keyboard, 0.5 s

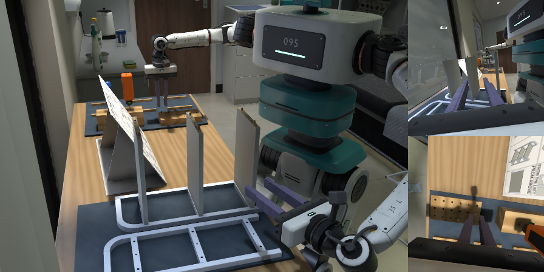R -178 579 1541, 0 100 0, -97 0 -25, 18. L 127 477 729, -54 0 84, 84 -1 54, 45. Base. Camera 675, 0 43 90, 100 0 0

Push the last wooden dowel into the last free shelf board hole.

R> f10
